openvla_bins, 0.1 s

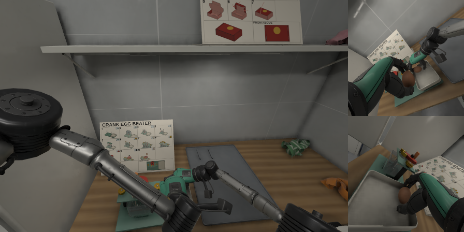R -2 352 670, -37 79 48, -92 -38 -7, 62, tips 15 7 125, 24 83 126, 6 84 126, -10 43 55, -22 42 51. L 12 278 471, -3 77 64, 12 64 -76, 49, tips 15 -15 124, 23 -80 125, 6 -77 125, -10 -43 56, -22 -41 51. Base. Head 0 28. Camera 1534, 0 -88 -47

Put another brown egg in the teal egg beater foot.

128 120 123 128 128 128 181 128 129 128 128 128 128 128 128 128 128 128 128 128 128 128 128 128 128 128 128 128 90 128 128 128 128 128 128 128 128 128 128 128 128 128 128 128 128 128 128 128 128
